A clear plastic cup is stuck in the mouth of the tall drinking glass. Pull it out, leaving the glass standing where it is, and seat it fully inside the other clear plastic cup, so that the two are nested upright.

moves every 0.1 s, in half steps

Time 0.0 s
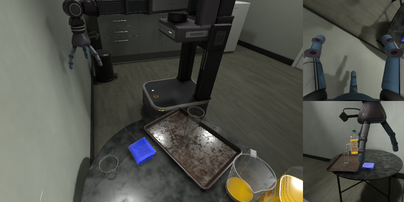C537 R414583446500600500530500404142t500418647i571541647m429541647e434522462

hold
R508500495494498504500t500506500i495497500m505497500
R521498490487496513500t500512500i490494500m510494500
R547496481480492524500i490494500m510494500
R572490469474488530500t500509499i491495499m509495499
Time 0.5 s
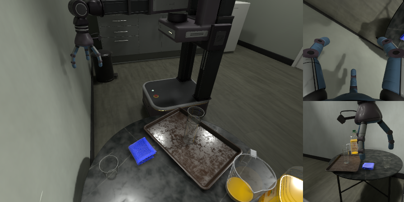C537 R418583444493600493532496405124t500429647i561535647m439535647e439522463

R595484457470484532500t500506500i491495500m509495500
R613480448468480532500t500506500i490495500m510495500
R624476441470478528500t500506500i490494500m510494500
R630476438474476524500t500507500i496498500m504498500
R632480436479476518500t500507500i496498500m504498500
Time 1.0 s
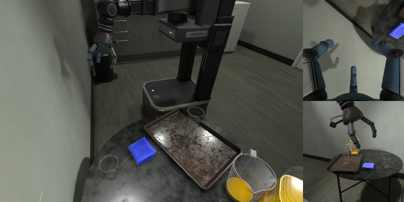C537 R440579432476593473546486412100t500439647i549529647m451529647e468522468

R630486436487476511500t500508500i498498500m502498500
R630492434492474505500t500502501i491495500m509495500
R630496434496474502500t500516499i472484495m528484495
R630498434498474500500t500501500i500500499m500500499
R630500434498474498500t500500499i507504500m493504500
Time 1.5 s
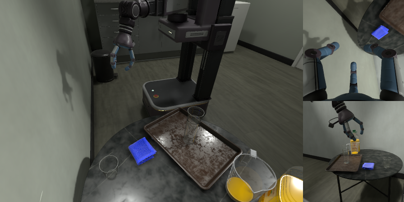C537 R465578419477591464561485422071t500450647i535520646m465520646e490522463

R628500435500472498500t500494500
R628500435500472498500
R628500435500472500500m498501500
R630500434500474500500
R630500434500474500500
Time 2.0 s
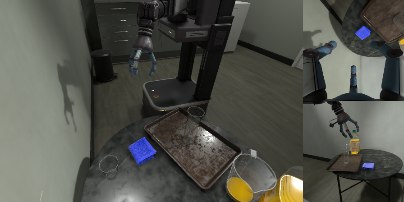C537 R491578406484591461574485435092t500446647i547527647m453527647e507522455

R630500434498474498500
R628498435498474498500
R628498435498474498500
R628500435500474500500
R628500435502476500500
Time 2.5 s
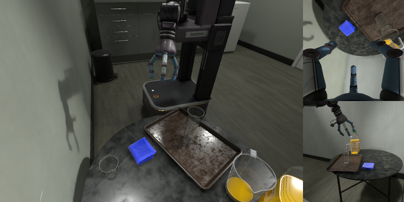C537 R516578393491591459584484448092t500446647i547527647m453527647e524522444

R628506435506476498500
R629510432514476497500
R629518432524476496500
R629522430534478498500
R623524433540480497500
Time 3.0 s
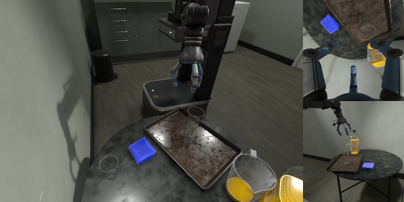C537 R541581380498595470591489460092t500446647i547527647m453527647e541522427

R614522436544482499500
R594516447546484499500
R573510459544488501500
R548504472534492500500
R527502486520496501500
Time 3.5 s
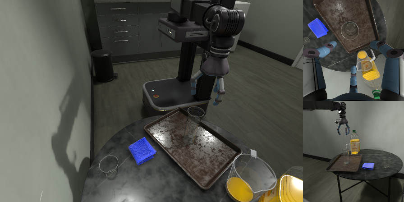C537 R558583372500600497594499467092t500446647i547527647m453527647e556522400

hold
R502500500
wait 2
R492500507
R487500515500502500500
R476500528500504500500
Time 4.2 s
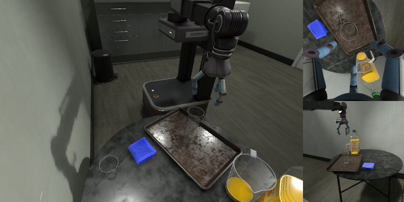C537 R558583372500600500594500467092t500446647i547527647m453527647e556522398

R469500536500506500500
R467500539
R472500532500504500500
R481500521
hold
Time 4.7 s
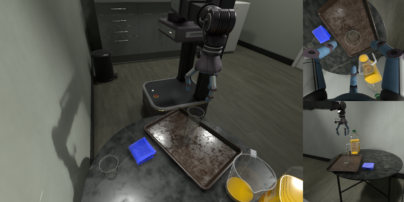C537 R552583379500600500593500464092t500446647i547527647m453527647e552522404

hold
hold
hold
R500504500
R500516500e500518498
R500536500e500534498
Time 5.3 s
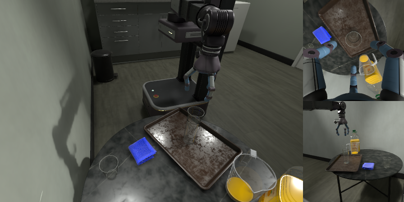C537 R552584379500600500593500464092t500446647i547527647m453527647e551522404

R500554500e500550498
R500570500e500560498
R500576500e500562498
R500574500e500562498
R500572500e500562498
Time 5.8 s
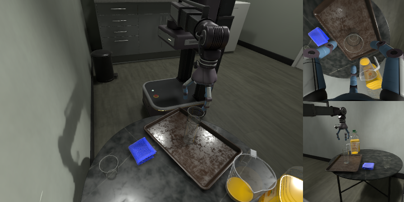C537 R552596379500600500593500464092t500446647i547527647m453527647e551533404

R500564500e500562498
R500548500e500550498
hold
hold
hold
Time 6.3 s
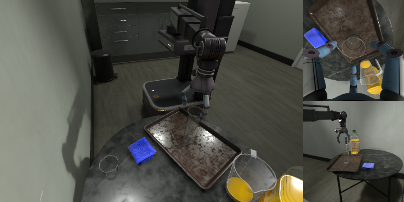C537 R552604379500600500593500464092t500446647i547527647m453527647e551542404

R500500500
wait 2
R500506500
R500518500e500518498
R500534500e500536498
R500548500e500548498
R500548500e500550498
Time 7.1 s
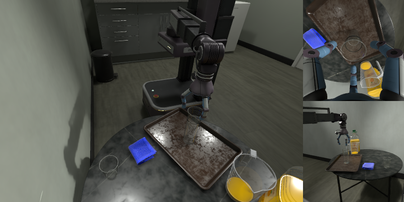C537 R552609379500600500593500464092t500446647i547527647m453527647e551546404

R500538500e500538498
hold
hold
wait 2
Rt500503500i497498500m503498500
Rt500509500i492495500m508495500
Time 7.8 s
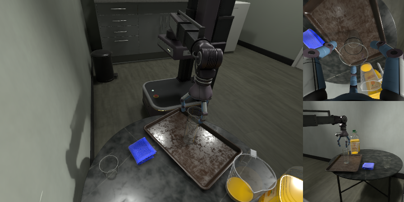C537 R552612379500600500593500464091t500446647i547527647m454527647e551551404

Rt500512500i490494500m510494500
Rt500507500i494496500m506497500
Rt500504499i495497499m505497499
Rt500502500i498499500m502499500
hold
Rt500505500i494497500m505497500
Rt500502500i498499500m502499500
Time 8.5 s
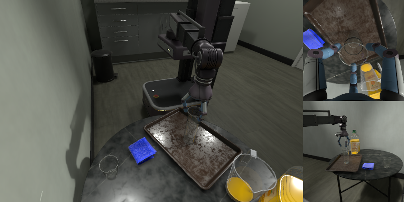C537 R552612379500600500593500464067t500458647i536521646m464521646e551551404

Rt500503500i497498500m503498500
Rt500504499i495497499m505497499
hold
Rt500505499i494497499m506497499
Rt500504499i496497499m504497499
Rt500503500i497498500m503498500
Rt500502500
Rt500501500i498499500m502499500
R500496500
R500490500i499499500m501499500e500490500
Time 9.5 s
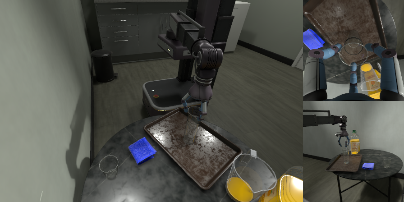C537 R552612379500600500593500464064t500460647i535520647m465520647e551551404

R500484500e500484500
Rt500501500
hold
R500496500
hold
hold
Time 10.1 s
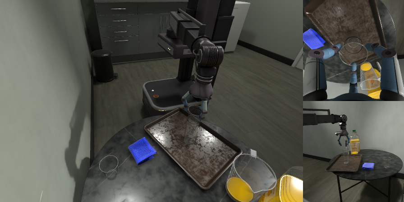C537 R552610379500600500593500464065t500460647i535520647m465520647e551549404

R500496502
R500490502
R500484502
R500484500
hold
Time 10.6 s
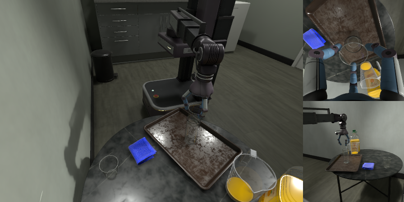C537 R552608379500600500593500464065t500460647i535520647m465520647e551547404

hold
hold
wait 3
R500496500
R500490500
R500486500
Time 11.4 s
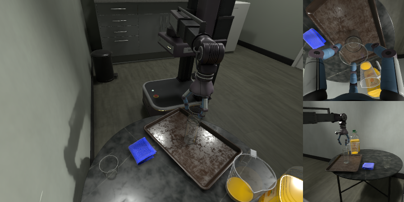C537 R552608379500600500593500464065t500460647i535520647m465520647e551546404

hold
hold
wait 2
R498498500
R498492500
R498484500
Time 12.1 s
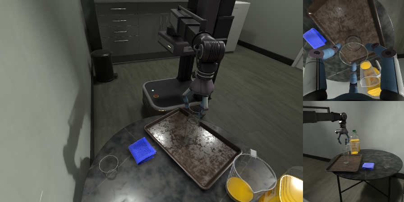C537 R552606379500600500593500464065t500460647i535520647m465520647e551544404

R500482502
hold
hold
R500498500
hold
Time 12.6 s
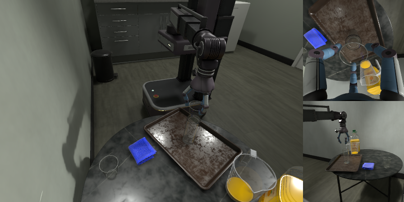C537 R552604379500600500593500464065t500459647i535520647m465520647e551542404

hold
R500496500
R500484500e500486498
R500468500e500470498
R500454500e500456498
R500452500e500454498
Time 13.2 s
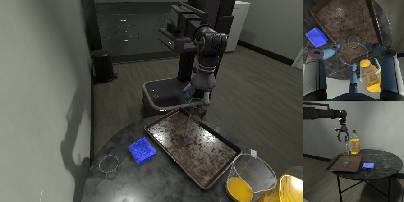C537 R552599379500600500593500464065t500459647i535520647m465520647e551539404

R500464500m502500500e500466500
hold
hold
Ri499500499
Rm501499499
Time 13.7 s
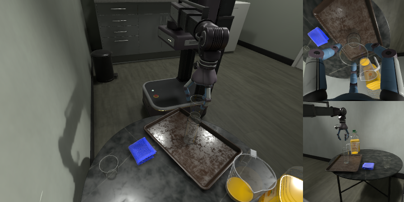C537 R552596379500600500593500464065t500460647i535520647m465521647e551534404

hold
hold
R488500495488502499500t500503499i496498499m504498499
R473498490476504500500t500505499i494496499m506497499
R448494478464508499500
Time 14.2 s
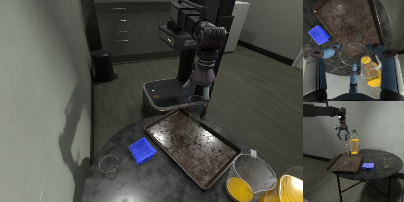C537 R550596378500600493593497463063t500461646i535520646m466520646e550534406

R425488467456512501500i494496499m506497499
R404480455454516501500t500503500i496498500m504498500
R388476448454518503500t500502500m503498500
R380474443458518503500t500501500i497499500m502499500
R375474441464518503500i498499500
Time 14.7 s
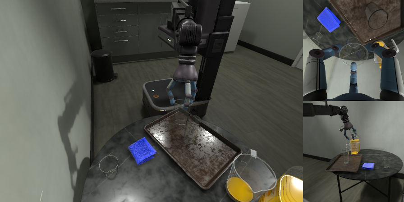C537 R530592368497593465589486456063t500461647i535520646m466520647e536534414

R373478439474518504500t500501500
R373484437482518503500t500501500m502499500
R373492435490516503500
R373496435494516500500t500501500i499499500m501499500
R373500435498516500500
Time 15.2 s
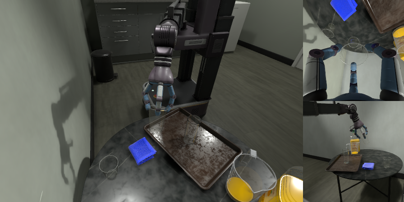C537 R505589355491589456583482448064t500460647i535520647m465520647e518534408

R373500435502516500500
R375508435510514499500t500501500
R373514435518514497500
R373522433527514492500
R375526433537514489500
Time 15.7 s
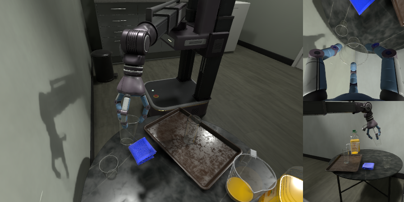C537 R480592343489593466577486438064t500460647i535520647m465520647e497534390

R381526434543512487500
R391522442547510485500
R412516452545508483500
R435508465541506485500
R462504479529504490500
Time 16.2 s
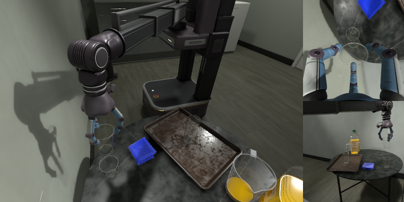C537 R462596333498600495573498431064t500460647i535520647m465520647e473534362

R483500489518502495500
hold
hold
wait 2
R500502500
R500516500e498516502
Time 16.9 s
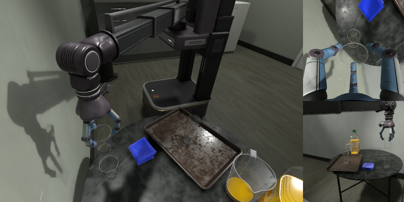C537 R461596333500600500572500431065t500460647i535520647m465520647e470534356

R500534500e498534502
R500554500e498550500
R500570500e498558500
R500574500e500562500
R500574500e500562500
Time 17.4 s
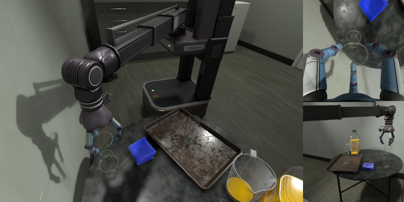C537 R461606333500600500572500431065t500460647i535520647m465520647e470543356

R500568500e500562500
R500556500e498556500
Rm501500500
hold
hold
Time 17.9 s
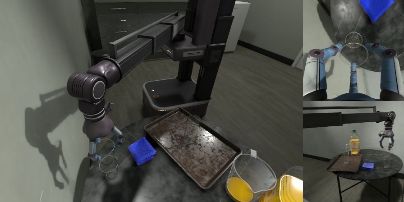C537 R461614333500600500572500431065t500460647i535520647m465520647e470553356

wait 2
R500506500
R500518500e500518500
R500538500i498500500e500536500
R500556500e500550500
R500572500e498560500
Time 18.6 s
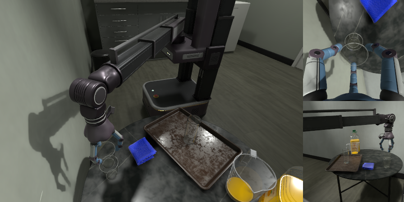C537 R461620333500600500572500431065t500460647i535521647m465520647e470557356

R500576500e498562500
R500576500e498562500
R500574500e498562500
R500570500e500562500
R500560500e500560500
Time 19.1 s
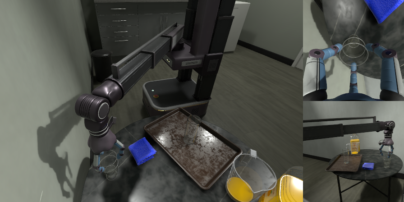C537 R461632333500600500572500431065t500460647i535521647m465520647e470570356

R500542500i499499499e500542500
hold
hold
Ri499499500
hold
hold
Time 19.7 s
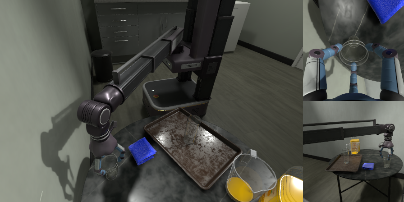C537 R461636333500600500572500431065t500460647i535521646m465521647e470575356

hold
Rt500501500i499500500m500499500
Rt500499500i501500500m499500500
Rt500498500i502501500m498501500
Rt500497500m498502500
Rt500497500i503502500m497502500
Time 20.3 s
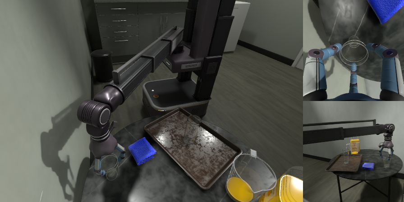C537 R461636333500600500572500431069t500458647i537522647m464521647e470575356

Rt500492500i507504500m494504500
Ri506503500m494503500
Ri504502500
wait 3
R500498500
R500490500e498490500
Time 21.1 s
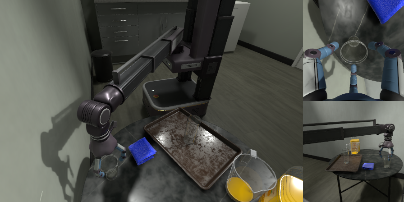C537 R461636333500600500572500431082t500451647i542525647m458525647e470575356

R500480500e498480502
R500476500e498476502
hold
hold
hold
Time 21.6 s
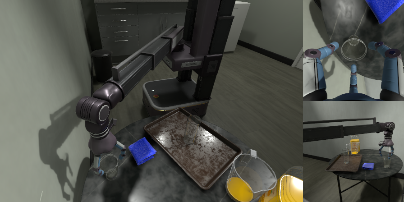C537 R461633333500600500572500431082t500451647i542525647m458525647e470572356

hold
Rt500504500i497498500m503498500
Rt500509500i492495500m508495500
Rt500512500i490494500m510494500
Rt500511500i490494500m510494500
Rt500504499i496498499m505497499
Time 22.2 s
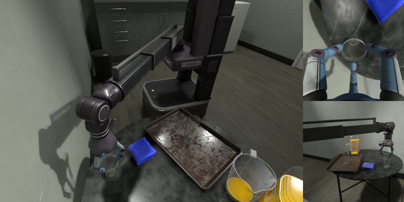C537 R461633333500600500572500431059t500463647i533519647m467519647e470572356

Rt500502500i499500500m501499500
Rt500501500i499500500m501499500
Rt500505499i495497499m506497499
Rt500502500i498498500m502499500
Rt500503499i497498499m504498499
Rt500499500i500500501m499501500
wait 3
R500506500e500506502
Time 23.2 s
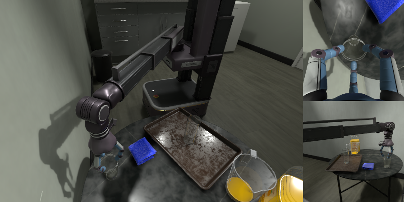C537 R461633333500600500572500431052t500466646i530517647m471517646e470572356

R500512500e500514502
R500514500e500516502
hold
hold
Ri501501500m498501502
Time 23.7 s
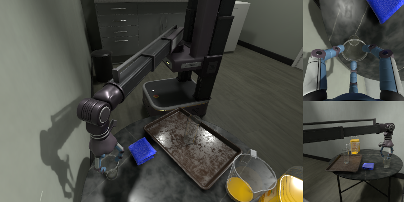C537 R461635333500600500572500431050t500466646i529517647m472516645e470574356

hold
Ri502501500m497501501
Rm497502501
Rm496502501
R500492500i503501500e498490500
R500474500i503501501e498474500
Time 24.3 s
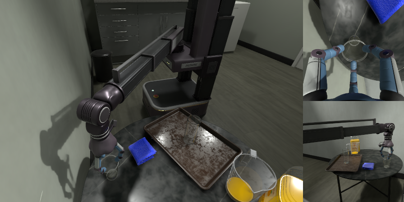C537 R461635333500600500572500431051t500466646i529517646m471517646e470574356

R500454500m496502501e498456500
R500436500i501500500m499500500e500444500
R500428500i499499500m501499500e500438500
R500428500e500438500
R500436500e500438502
